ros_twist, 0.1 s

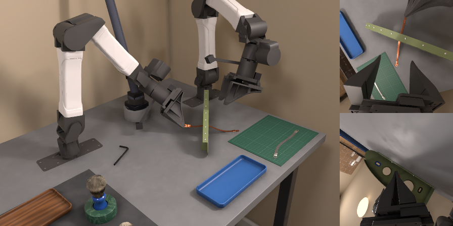R 211 37 35, 77 39 -51, -64 40 -66, 1. L 287 157 118, 2 -39 -92, -78 57 -26, 75. Camera 911 -574 578, -69 55 -47, 64 77 -3

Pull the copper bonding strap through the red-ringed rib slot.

right_twist: {linear: {x: -0.063, y: -0.072, z: -0.010}, angular: {x: 0.19, y: 0.38, z: -0.17}}
right_gripper: {position: 0.000}
left_twist: {linear: {x: 0.000, y: 0.000, z: 0.000}, angular: {x: 0.00, y: 0.00, z: 0.00}}
left_gripper: {position: 0.075}
